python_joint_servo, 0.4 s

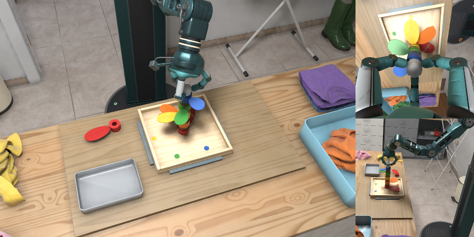R joints -12 37 78 -25 -83 -142, 615 69 234, 0 1 -100, -87 50 1, 33, tips 0 -25 136, 21 12 136, -21 12 136. Torso joints 827. Camera 1278 -95 966, -61 13 -78, 18 98 3
arm.servo_j([-0.211, 0.642, 1.355, -0.438, -1.454, -2.481])
arm.gripper.move(0.033)
arm.move_thumb(0.000, -0.025, 0.136)
arm.move_index(0.021, 0.012, 0.136)
arm.move_middle(-0.021, 0.012, 0.136)
torso.move(0.827)

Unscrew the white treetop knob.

arm.servo_j([-0.255, 0.866, 0.907, -0.709, -1.825, -1.581])
arm.gripper.move(0.035)
arm.move_thumb(0.000, -0.026, 0.136)
arm.move_index(0.022, 0.012, 0.136)
arm.move_middle(-0.022, 0.013, 0.136)
